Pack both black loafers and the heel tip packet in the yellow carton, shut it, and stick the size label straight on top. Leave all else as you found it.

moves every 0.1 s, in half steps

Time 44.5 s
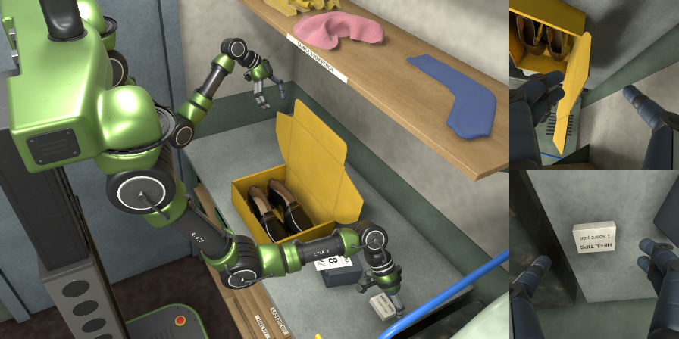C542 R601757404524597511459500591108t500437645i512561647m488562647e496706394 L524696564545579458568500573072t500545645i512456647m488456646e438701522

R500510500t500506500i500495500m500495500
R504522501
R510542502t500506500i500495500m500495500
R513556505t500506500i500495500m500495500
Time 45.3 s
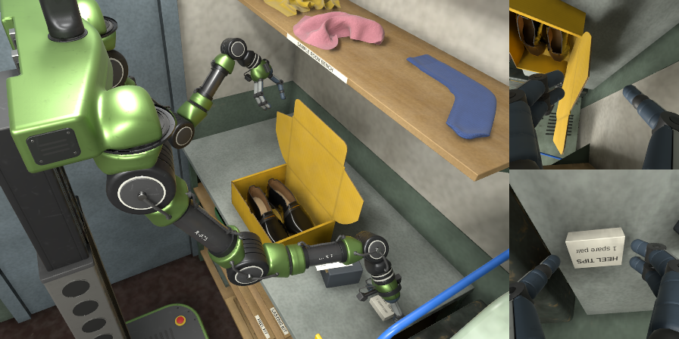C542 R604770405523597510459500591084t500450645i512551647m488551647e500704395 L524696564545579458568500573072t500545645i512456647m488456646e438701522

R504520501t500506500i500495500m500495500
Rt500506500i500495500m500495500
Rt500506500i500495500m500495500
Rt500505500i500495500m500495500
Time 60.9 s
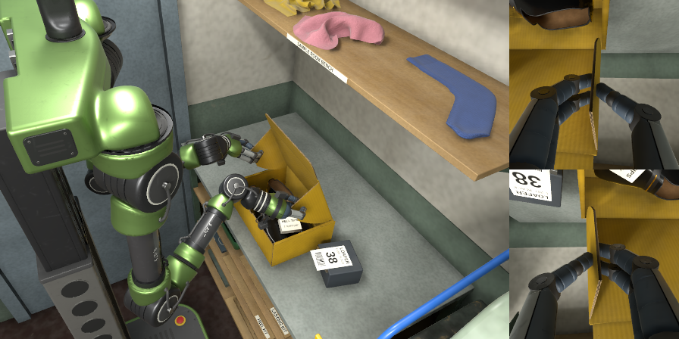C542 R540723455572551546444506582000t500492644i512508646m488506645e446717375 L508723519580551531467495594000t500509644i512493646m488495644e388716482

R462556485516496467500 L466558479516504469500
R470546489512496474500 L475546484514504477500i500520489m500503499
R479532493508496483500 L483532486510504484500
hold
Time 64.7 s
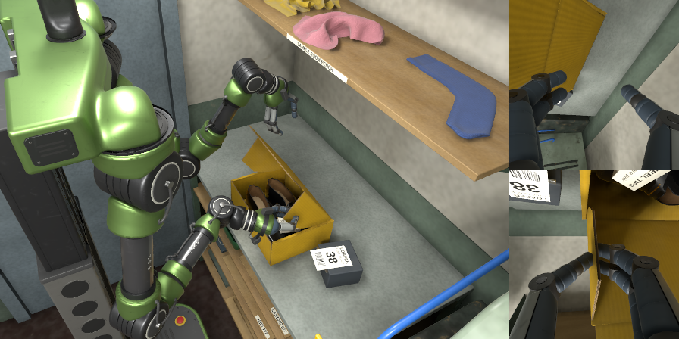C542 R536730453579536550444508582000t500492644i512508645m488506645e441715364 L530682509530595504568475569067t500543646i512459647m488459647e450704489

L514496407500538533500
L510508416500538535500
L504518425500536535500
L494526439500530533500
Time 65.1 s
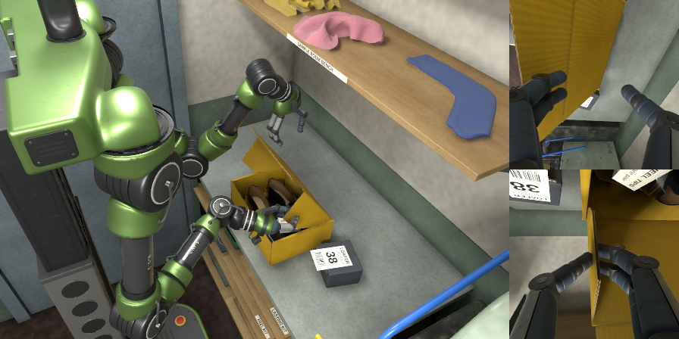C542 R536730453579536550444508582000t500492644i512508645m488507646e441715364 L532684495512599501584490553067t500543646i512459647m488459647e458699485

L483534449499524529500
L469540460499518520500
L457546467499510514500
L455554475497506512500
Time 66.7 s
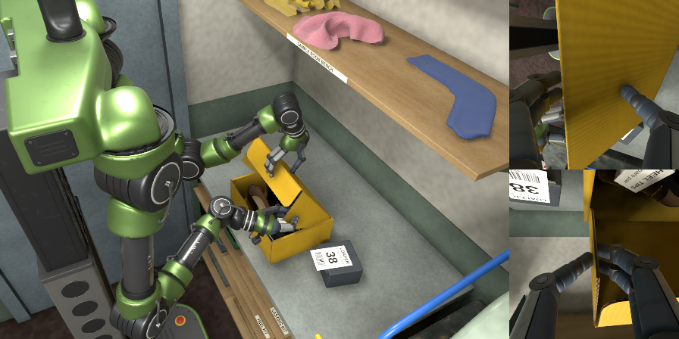C542 R536731454578536550444508582000t500492644i512508646m488507646e441715364 L529714489475596487586528542070t500542646i512455646m488455646e455702485

hold
Li500506500m500505500
Lt500497500i500505500m500504500
hold
Rt500514494i500478487 Lt500498500
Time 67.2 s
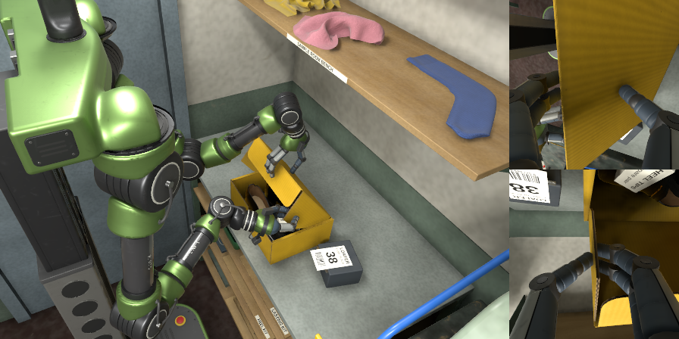C542 R536731454578537550444508582000t500492645i512508646m488507646e441715364 L529714489475596487586528543068t500540645i512455646m488455646e455702485

Rt500506498i500490495m500499500 Lt500499500i500503500m500502500
R494496499t500499500i500501500m500501500 Lt500500501
R487494495t500498500i500502500m500502500 Lt500501501i500502501m500501501
R476488488t500497500i500502500m500503500
R459482476t500497500i500503500m500504500 Lt500499500i500504501m500503501
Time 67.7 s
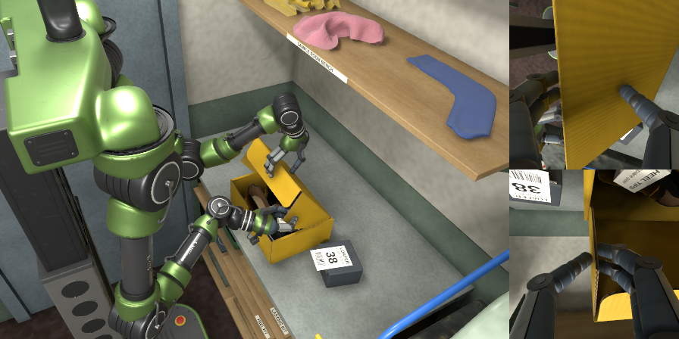C542 R534729452578537550443508582004t500489645i512511646m488509646e441714363 L529714489475596487586528543071t500541646i512453646m488453647e454702485

R443472464t500491500i500509500m500510500 Lt500497499i500508500m500507500
R435466456505502503500t500482500i500518500m500518500
R435462454513506507500t500476500i500524500m500524500
R445460456521512513500t500477500i500523500m500524500
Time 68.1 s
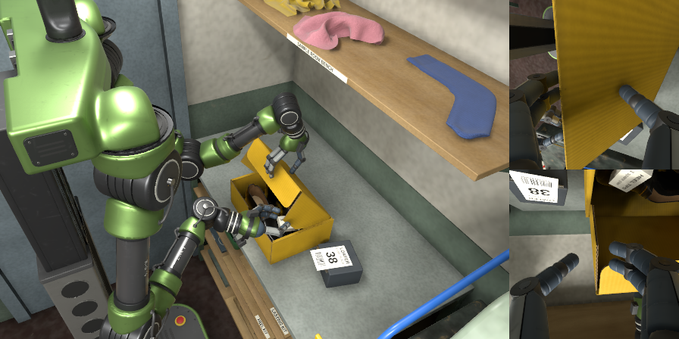C542 R524724446578537550445504583045t500468645i512530646m488530646e440711353 L529715489475596487586528543068t500540645i512455646m488455647e454702485

R460462462528516519500i500515500m500516500
R477464466532520520500 Li500506500
R489468469534524522500t500497500
R501472471534526522500 L498502501500498498500
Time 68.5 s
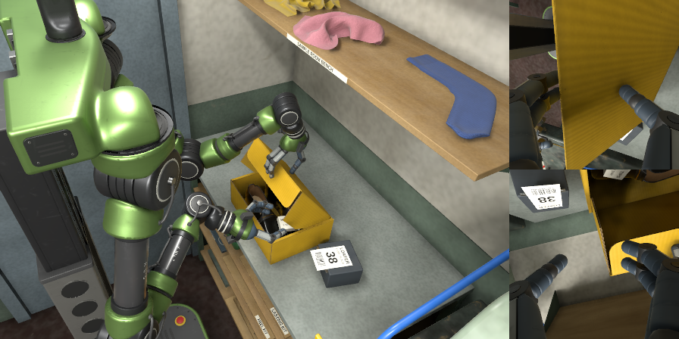C542 R521719440580537548455483588066t500458645i512541646m488541646e440710349 L529715489475596487586528543068t500540645i512455646m488455647e454702485

R508474473534528522500 L494506501503498495500
R516480475532530520500 L487514495507498487500
R520486476532532520500 L476526490511500480500i500504500m500504500
R524492479532532522500 L466538486513500472500t500499500m500503500
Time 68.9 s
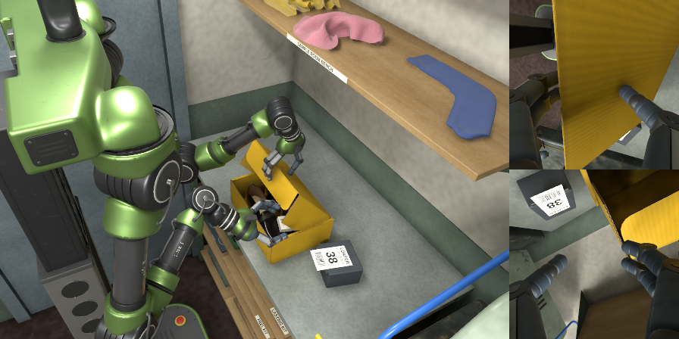C542 R524716435583538541473462589067t500457645i512541646m488541646e438711352 L527717488481598491587521544068t500540645i512455646m488455647e451704484

R526498479532532522500 L461546482517500465500t500500501i500503500m500502500
R527506482532532522500 L461552482520500461500
R529512482532532522500 L461554482520500461500m500503500
R530518485530532522500 L464558485520500461500i500505500m500504500
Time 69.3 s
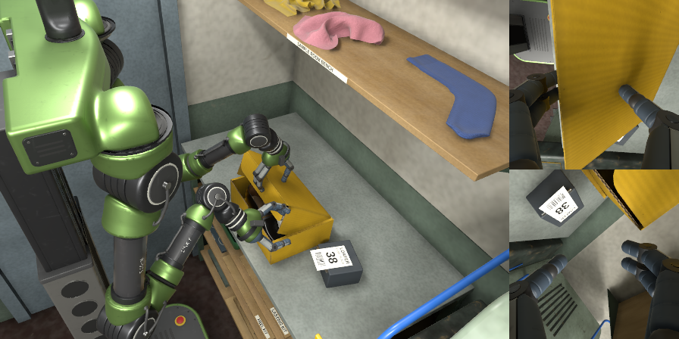C542 R528717432584542534494445583067t500457645i512541646m488541646e437713359 L521725485501600501589499545069t500540646i512454646m488454646e433712481

R532522485530530522500 L466560486520498461500
R534526486530530522500 L472560489520500461500t500499500m500505500
R534528488532530522500 L476556490517500465500
R534530488531532524500 L481550493516500469500
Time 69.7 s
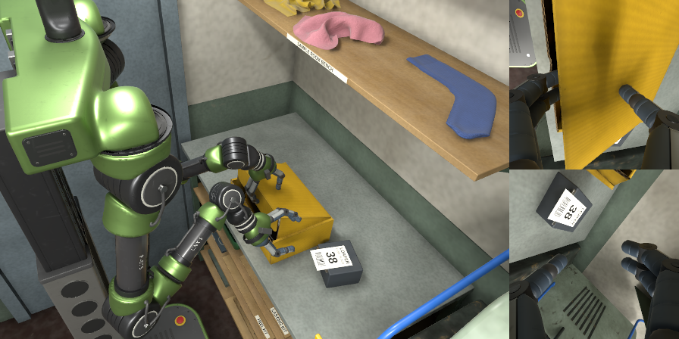C542 R534721429584547527515432571067t500457645i512541646m488541646e437715366 L517734483520597511587477544068t500540646i512455646m488455646e414717481

R535532490531532524500 L485542494512500474500
R535534490531532524500 L490532498509500480500m500504500
R535534492532532522500 L494522499506500485500
R533536491530532522500 L498514501
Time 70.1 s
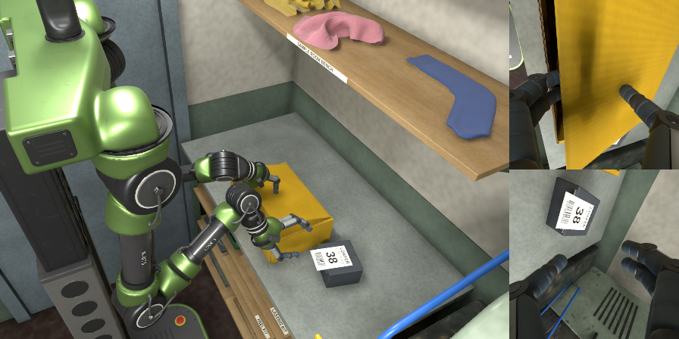C542 R539726428582553522534425556067t500457645i512541646m488541646e439716373 L516738482530594515584466543069t500540646i512455646m488455646e403718483

R532538493530532522500
R532540493530532522500
R532540495529532523500
R530542497529530523500
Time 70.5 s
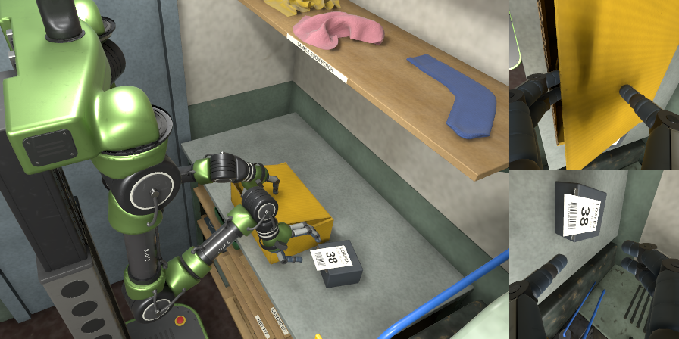C542 R544733427579559516551422536067t500457645i512541646m488541646e443717378 L515739482531594516583465542069t500541646i512455646m488455646e402718483

R529542501529530523500
R524536502524524518500
R518528502519520515500
R510518500
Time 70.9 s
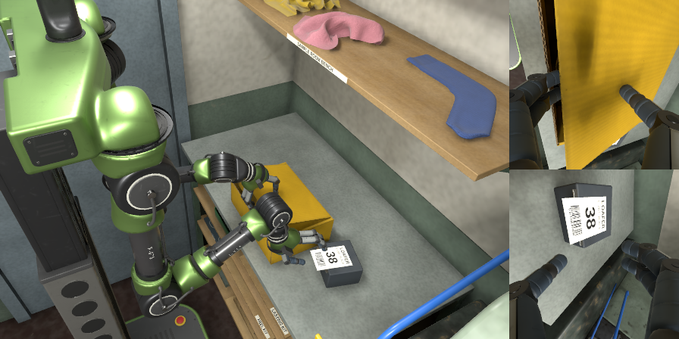C542 R549739427574566514565425515067t500457645i512541646m488541646e448717382 L515739482531594516583465542069t500541646i512455646m488455646e402718483

hold
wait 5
R498498501
R497498503
hold
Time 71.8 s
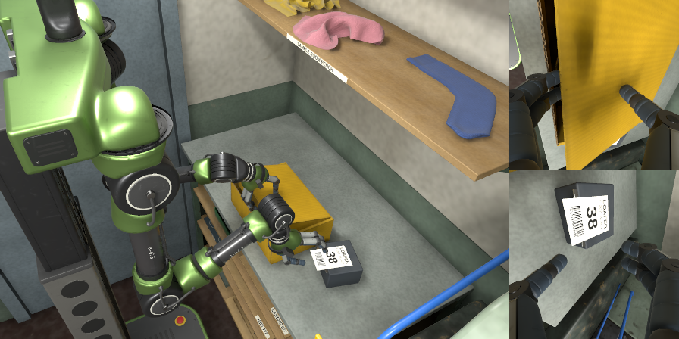C542 R549740427573567514566426513067t500457645i512541646m488541646e448717382 L515739482532594516583465542069t500541646i512455646m488455646e402718483

hold
hold
Rt500502500i500498500m500498500 L498500500500500502500
Rt500505500i500495500m500495500 L494500499499500504500t500499500i500502500m500502500
Rt500505500 L491500496496498509500t500501500i500499500m500499500
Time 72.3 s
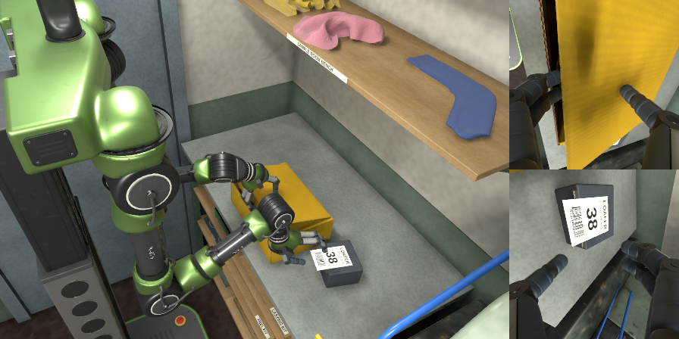C542 R549740427573567514566426513063t500459645i512539646m488540646e448717382 L515739482531594515584466542070t500542646i512455646m488455646e402718483

Rt500505500i500495500m500495500 L487500495492498515500t500501500i500498500m500498500
Rt500505500i500495500m500495500 L483502492489498520500t500501500i500498500m500497500
Rt500505500i500495500m500495500 L483506492489500522500t500501500i500498500m500498500
Rt500505500i500495500m500495500 L485510492488500524500t500509500i500492500m500492500
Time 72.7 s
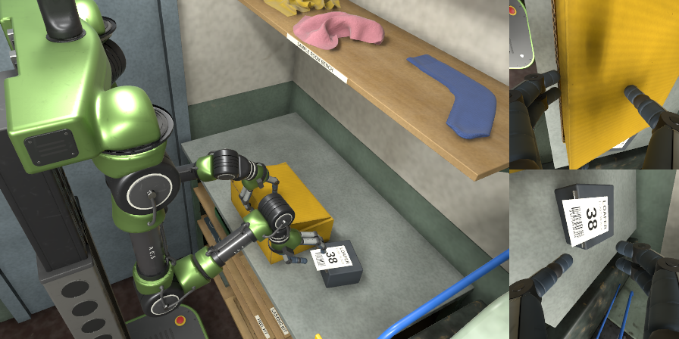C542 R549740427573567514566426513051t500466645i512534646m488534646e448717382 L513740481522597511586475544079t500547645i512452646m488451646e405718482

R498500500t500505500i500495500m500495500 L487512495488500526500t500512500
R498502501t500505500i500495500m500495500 L491516496488500524500t500511499i500495500m500496500
R501510504t500505500i500495500m500495500 L494518499489500522500t500509499m500499500
R503524513t500505500i500496500m500495500 L496522499490500518500
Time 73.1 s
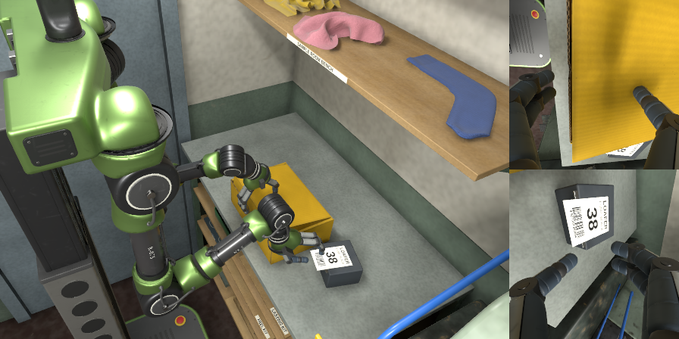C542 R549741427573567514566426513039t500471645i512528646m488528646e448717382 L511742480509599505588489546097t500559645i512445646m488445647e410717482

R505540524t500505500i500496500m500495500 L498522500492500515500t500503500
R507554532t500505500i500496500m500496500 L498524500493500511500t500501500
R508564537t500505500i500496500m500496500 L498522500496500509500t500500501
R511562533t500505500i500496500m500496500 L498518500496500507500t500499500
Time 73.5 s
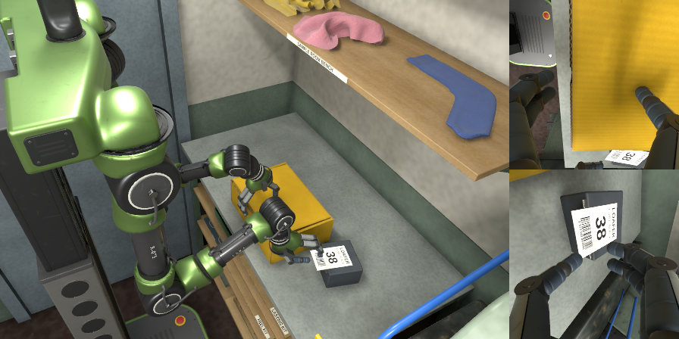C542 R550749432573567514566426513028t500478645i512523646m488523646e449718383 L511745480503600501589497546099t500561645i512445646m488445647e412717481

R514554528t500505500i500496500m500496500 L498514500t500498500
R518540521502500500500t500505500i500496500m500496500 Lt500497500
R518528512t500505500i500496500m500496500 Lt500496501
R517518506t500505500i500496500m500496500 Lt500496501
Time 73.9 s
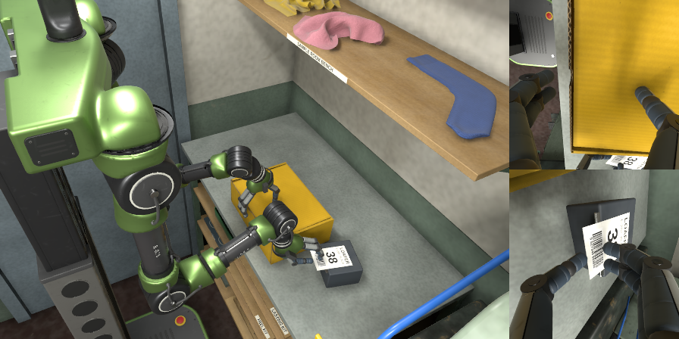C542 R553756436573567514566426513018t500484645i512518646m488518646e452718384 L511747480501600501589499546098t500560645i512445646m488445647e413717481

R512512503t500500501i500496500m500496500 Lt500495501
Rt500498500i500496500m500496500 Lt500495501
Rt500498500i500496500m500496500 Lt500494501
Ri500496500m500496500 Lt500494501
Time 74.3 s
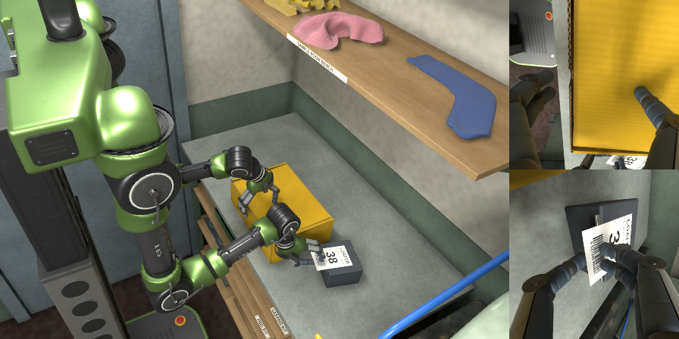C542 R555758436573567514566426512013t500484646i512514646m488514646e453718385 L511747480501600501589499546097t500559645i512445646m488445647e413717481

Ri500496500m500496500 Lt500494501
Ri500496500m500496500
Ri500496500m500495500
Ri500496500m500495500
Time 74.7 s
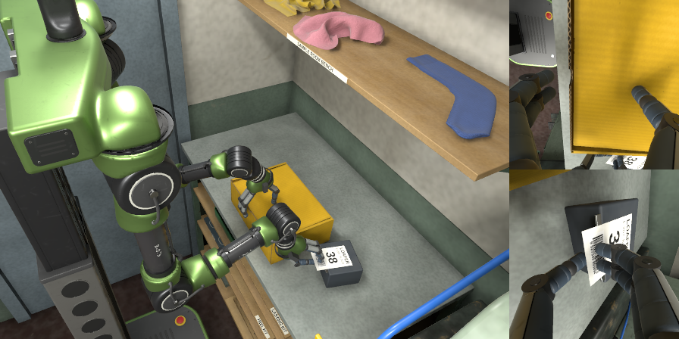C542 R555758436573567514566426512008t500484646i512509646m488508647e453718385 L511747480501600501589499546094t500556646i512445646m488445647e413717481

Ri500495500m500495500
Rt500502500i500499500m500499500
Rt500505498i500498499m500497498
R498498500t500507498i500498498m500496498 L498496500t500491500i500509500m500509500
R500492500m500496498 L498486500t500488500i500513500m500512500
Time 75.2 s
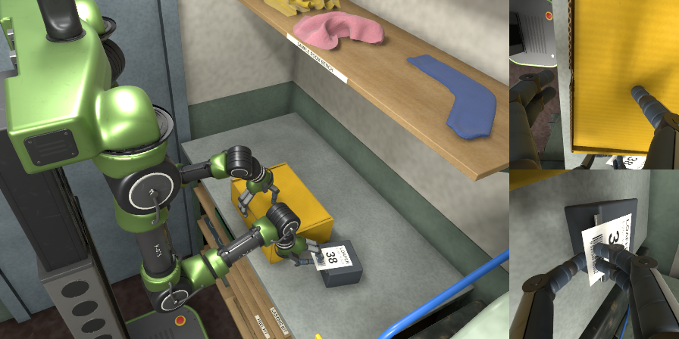C542 R555758436573567514566426512005t500485645i512508647m488508647e453718385 L511747480501600501589499546091t500554646i512447646m488447647e413717481

R500484500 L498472501498500501500t500489500i500513500m500512500
R502472500i500496499m500495498 L501452504496498501500t500489500i500513500m500512500
R502460500t500504499i500496499m500495498 L507446514490496498500t500488500i500512500m500512500
R504450501t500504498i500496499m500494498 L514450526482492496500t500488500i500512500m500512500
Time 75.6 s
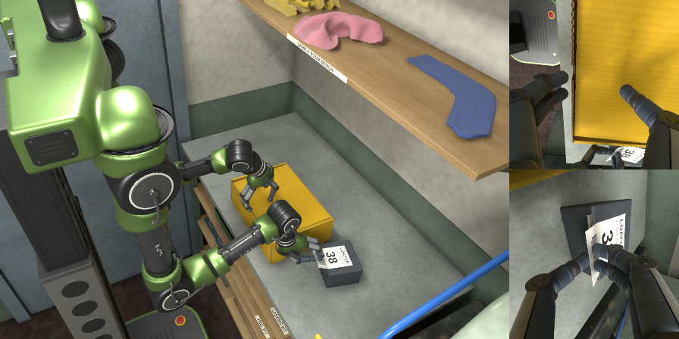C542 R555754436573567514566426512000t500489644i512505646m488505646e454718385 L511741480500600498589500546059t500539646i512463646m488462647e415717481

R504436501t500505498i500495498 L521462542475488492500t500488500i500512500m500512500
R506426501t500506498m500494498 L526474554467484490500t500487500i500512500m500512500
R508420502500498498500 L532482563462482487500t500487500i500512500m500512500
R508420502501494496500i500495498 L535488568458480486500t500489500i500511500m500512500
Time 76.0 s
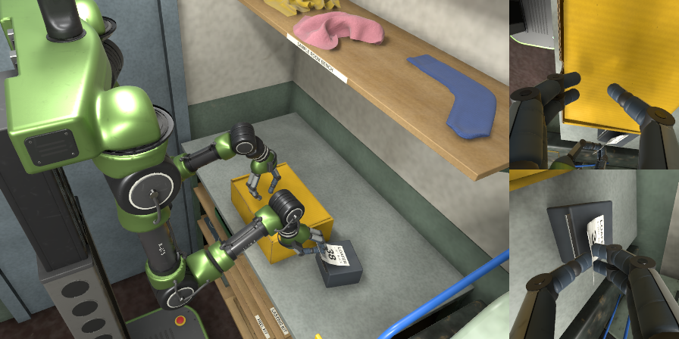C542 R556745436573567514566426512000t500490644i512505645m488504646e457717387 L515736486505599485586504552033t500525646i512476646m488475647e419716484

R504424501501486494500 L537490570458480486500t500496499i500502500m500503500
R497430497502476490500 L537490570458480486500t500496500i500502500m500503500
R491436496505468487500 L535490568458480486500t500497499m500502499
R484442496506462483500 L535490568456480485500t500494498i500504499m500505499
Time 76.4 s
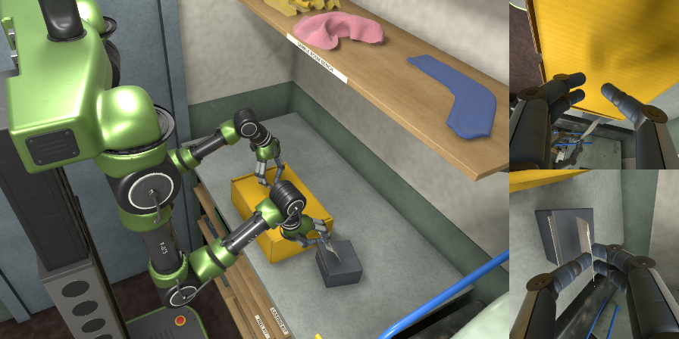C542 R557732436574564523561423518000t500490644i512504645m488504646e458717387 L522735498516591461579512560018t500517646i512482646m488482647e422715488

R477450511506464483500 L534492566458480486500t500499500i500501500m500501500
R472460532503470486500 L534492566460482486500t500497499i500502499m500502499
R463472561502478490500 L530492556464484489500t500502501i500501501m500501501
R455484586 L524494547471486491500t500499500i500501500m500501500
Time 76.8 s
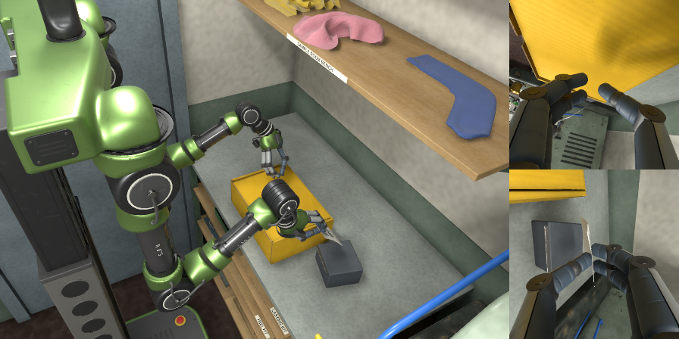C542 R553725441573557538551418526000t500490644i512504645m488504646e454718386 L528733508527578444574521564012t500514645i512484646m488485646e426714494

R449492603 L515496530481490493500t500496499i500504499m500504499
R444496612 L506498516t500502500i500501500m500500501
R441496616 Lt500503501m500499501
R441496616
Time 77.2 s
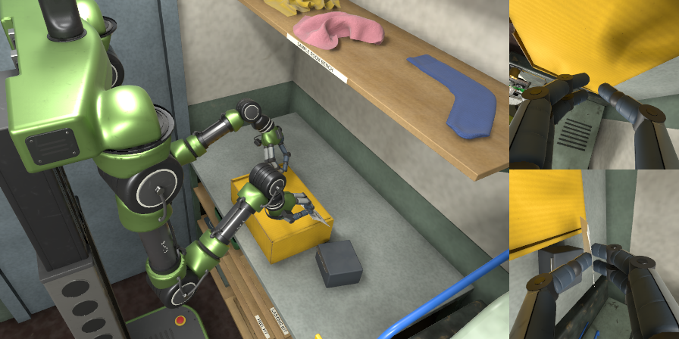C542 R545724458573556540549417527000t500490644i512504645m488504646e456717388 L530733512531572438572524565012t500515645i512486646m488486647e427713496

R443496618
R443498618
R445498616
R447498611
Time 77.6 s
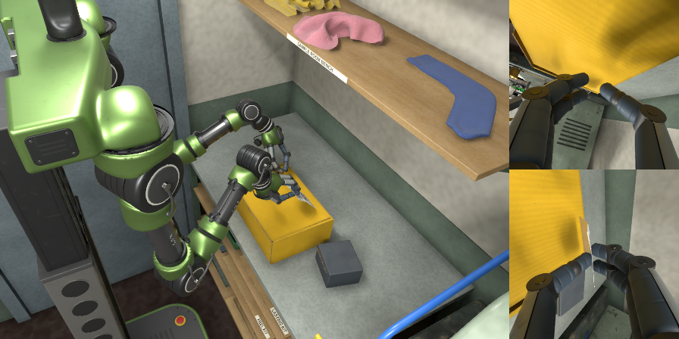C542 R537724475573556540549417527000t500490644i512504645m488504646e460716396 L530733512532572438572524565014t500516646i512485646m488485647e427713496

R452496596
R461498575
R472498549
R484498525
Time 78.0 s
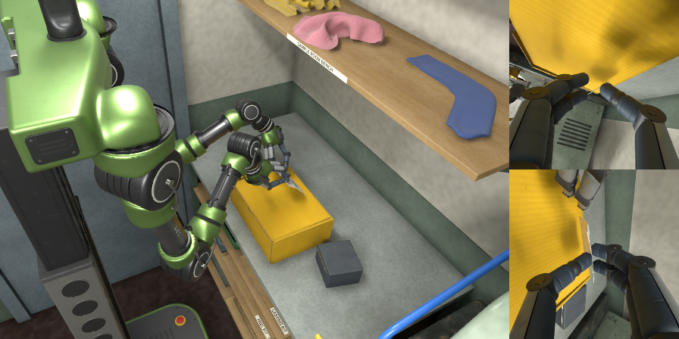C542 R530724491573556540549417527000t500490644i512504645m488504646e462715404 L530733512532572438572524565014t500516646i512485646m488485647e427713496

L499498498
hold
hold
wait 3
R501498496
